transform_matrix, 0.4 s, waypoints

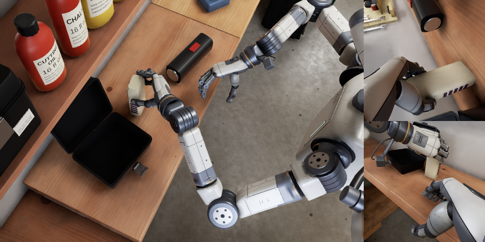R 400 50 77, -10 52 -85, 89 43 16, 67, tips 15 6 124, 21 88 125, 4 88 125, -12 89 122, -27 90 109. L 601 184 108, 84 21 -50, -24 97 1, 57, tips 16 -16 124, 21 -89 128, 4 -88 126, -13 -88 122, -28 -88 110. Camera 276 623 981, 17 -43 -89, -86 -50 8
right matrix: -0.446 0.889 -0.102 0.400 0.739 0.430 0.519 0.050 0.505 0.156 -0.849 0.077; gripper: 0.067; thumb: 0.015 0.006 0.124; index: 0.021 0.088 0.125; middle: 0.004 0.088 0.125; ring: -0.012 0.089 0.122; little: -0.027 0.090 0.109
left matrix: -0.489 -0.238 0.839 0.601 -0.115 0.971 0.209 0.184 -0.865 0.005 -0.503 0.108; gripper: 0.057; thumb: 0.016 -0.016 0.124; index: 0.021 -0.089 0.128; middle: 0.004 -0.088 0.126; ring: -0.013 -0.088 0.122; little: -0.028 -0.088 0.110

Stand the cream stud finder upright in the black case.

right thumb: 0.015 0.007 0.125; index: 0.020 0.087 0.125; little: -0.027 0.091 0.109
left matrix: -0.491 -0.239 0.838 0.601 -0.116 0.971 0.209 0.188 -0.863 0.005 -0.504 0.164; gripper: 0.042; thumb: 0.015 -0.038 0.119; index: 0.021 -0.087 0.128; middle: 0.005 -0.071 0.123; ring: -0.013 -0.083 0.122; little: -0.028 -0.089 0.110
